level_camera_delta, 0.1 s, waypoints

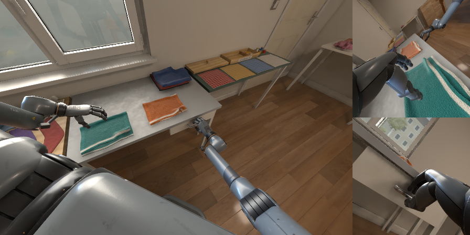R 141 683 499, -32 69 65, -30 -73 62, 24, tips 17 26 123, 25 66 124, 6 67 124, -14 68 121. L -433 504 391, 19 98 8, -86 20 -47, 80, tips 17 1 124, 28 -94 125, 6 -95 125, -17 -95 121. Base. Head 22 50. Camera 1371, 0 77 64, 100 0 0

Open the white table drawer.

R497505505500500500501t500500500i500500500m500499500r500500500 L500499500501499500500t500500500i500499500m500500500r500500500 B500500500 E499500
